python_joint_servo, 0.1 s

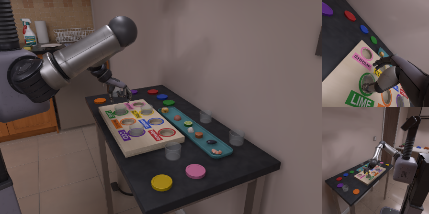R joints 119 22 59 125 73 83 -48, 420 -19 933, 0 0 -100, 87 -49 0, 54, tips 13 6 104, 20 74 105, 5 73 105, -8 33 55. Torso joints 757. Base. Camera -124 -900 1336, 61 69 -40, 74 -67 -2
arm.servo_j([2.083, 0.377, 1.036, 2.184, 1.269, 1.445, -0.844])
arm.gripper.move(0.054)
arm.move_thumb(0.013, 0.006, 0.104)
arm.move_index(0.020, 0.074, 0.105)
arm.move_middle(0.005, 0.073, 0.105)
arm.move_ring(-0.008, 0.033, 0.055)
torso.move(0.757)
base.move(0.000, 0.000, 0.000)

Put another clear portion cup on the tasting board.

arm.servo_j([2.041, 0.261, 1.070, 2.014, 1.241, 1.344, -1.032])
arm.gripper.move(0.056)
arm.move_thumb(0.013, 0.005, 0.104)
arm.move_middle(0.005, 0.074, 0.105)
